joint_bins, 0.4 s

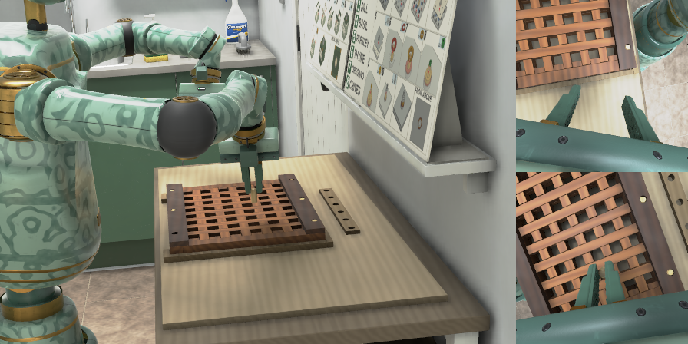R joints 95 39 -90 111 112 -81 14, 464 -82 112, 7 34 -94, 99 -17 1, 10. L joints 104 66 -95 121 137 -93 -32, 386 229 142, -14 -32 -94, -92 39 0, 60. Torso joints 304. Base. Camera 300 -1679 606, 10 95 -28, 99 -12 -5

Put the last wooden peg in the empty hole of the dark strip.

121 166 131 194 140 120 88 1 128 128 128 128 128 128 128 140 128 128 128 128
